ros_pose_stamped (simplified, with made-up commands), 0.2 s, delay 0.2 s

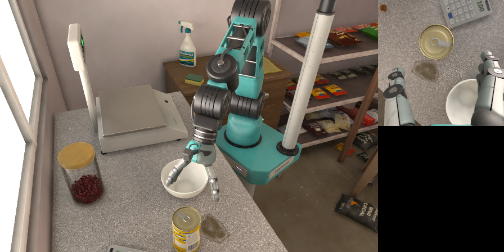R 492 219 166, 43 20 -88, 42 -91 0, 106, tips 0 -64 122, 19 62 123, 0 62 123, -19 62 123. Camera 814 589 732, -51 -61 -60, -77 64 0
pose: {position: {x: 0.4916, y: 0.2192, z: 0.1658}, orientation: {x: -0.946, y: -0.210, z: -0.241, w: 0.052}}
gripper: {position: 0.1059}
thumb: {thumb_x: 0.0000, thumb_y: -0.0638, thumb_z: 0.1219}
index: {index_x: 0.0193, index_y: 0.0624, index_z: 0.1233}
middle: {middle_x: 0.0000, middle_y: 0.0624, middle_z: 0.1233}
ring: {ring_x: -0.0193, ring_y: 0.0624, ring_z: 0.1233}

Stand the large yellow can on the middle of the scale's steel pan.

pose: {position: {x: 0.4970, y: 0.2226, z: 0.1609}, orientation: {x: -0.945, y: -0.214, z: -0.243, w: 0.052}}
